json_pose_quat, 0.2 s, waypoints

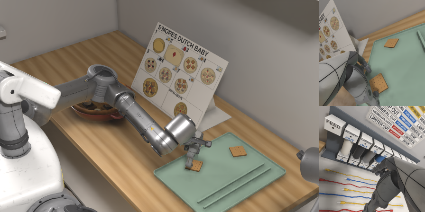R 713 -410 237, 0 0 -100, 97 -26 0, 104, tips 9 -10 133, 25 112 135, 7 113 135, -11 113 131. L 644 152 36, 0 0 -100, -74 -67 0, 36, tips 13 -15 127, 16 -87 128, 7 -47 80, -11 -44 71. Base. Camera -81 -942 1163, 39 72 -57, 87 -48 -1
{"right": {"position": [0.713, -0.410, 0.237], "rotation": [0.002, -0.793, -0.609, 0.000], "gripper": 0.104, "thumb": [0.009, -0.010, 0.133], "index": [0.025, 0.112, 0.135], "middle": [0.007, 0.113, 0.135], "ring": [-0.011, 0.113, 0.131]}, "left": {"position": [0.644, 0.152, 0.036], "rotation": [0.001, -0.913, 0.408, 0.001], "gripper": 0.036, "thumb": [0.013, -0.015, 0.127], "index": [0.016, -0.087, 0.128], "middle": [0.007, -0.047, 0.080], "ring": [-0.011, -0.044, 0.071]}, "base": [0.000, 0.000, 0.000]}

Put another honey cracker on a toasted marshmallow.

{"right": {"position": [0.714, -0.411, 0.237]}, "left": {"position": [0.644, 0.152, 0.021], "thumb": [0.014, -0.015, 0.127], "index": [0.016, -0.086, 0.127]}}
